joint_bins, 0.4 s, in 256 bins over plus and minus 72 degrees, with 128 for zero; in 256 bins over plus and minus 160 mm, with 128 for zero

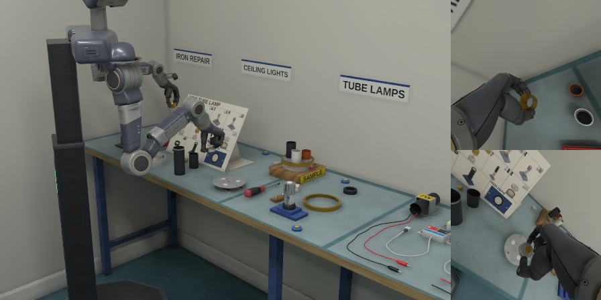R joints 54 12 -69 115 19 -82 -8, 424 -99 159, -1 0 -100, 86 51 -1, 19, tips 16 23 107, 17 69 107, 6 45 63, -10 43 56, -22 42 50. L joints 87 72 -86 60 60 -49 19, 448 679 178, 0 0 -100, -75 -66 0, 32, tips 15 -22 124, 23 -69 125, 5 -69 125, -10 -42 56, -22 -42 51. Torso joints 680. Base. Camera -182 -2120 858, 30 90 -31, 95 -31 0

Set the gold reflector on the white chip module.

128 128 128 128 128 128 128 10 128 128 128 128 128 128 128 128 128 128 128 128 128 128 128 138 141 139 150 153 109 98 46 128 128 128 128 128 128 128 128 128 128 128 128 128 128 128 128 128 128 128
